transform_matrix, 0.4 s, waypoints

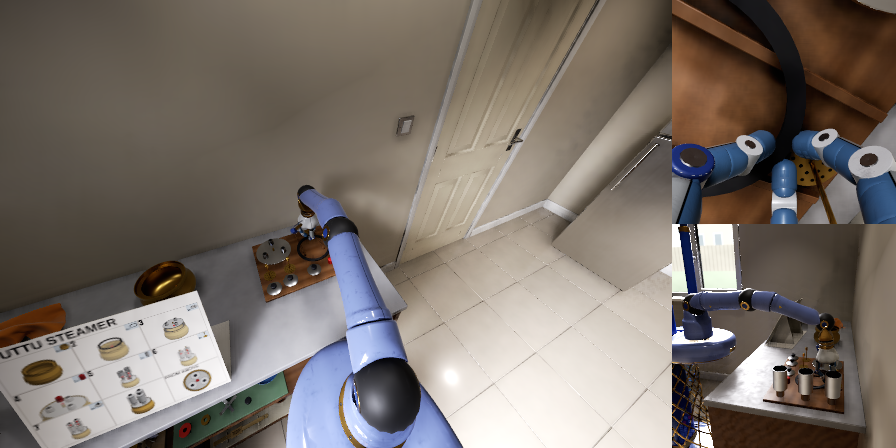R 735 -82 33, 12 1 -99, 99 -3 12, 14, tips 0 -15 147, 13 8 148, -12 7 148. Base. Camera 15 116 785, 66 -31 -68, -42 -91 0
matrix: 0.025 0.992 0.120 0.735 1.000 -0.026 0.010 -0.082 0.013 0.120 -0.993 0.033; gripper: 0.014; thumb: 0.000 -0.015 0.147; index: 0.013 0.008 0.148; middle: -0.012 0.007 0.148
base: 0.000 0.000 0.000

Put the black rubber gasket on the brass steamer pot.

matrix: 0.006 0.993 0.120 0.735 1.000 -0.008 0.012 -0.082 0.013 0.120 -0.993 0.038; gripper: 0.000; thumb: 0.000 -0.001 0.140; index: -0.005 -0.004 0.136; middle: 0.004 -0.002 0.137
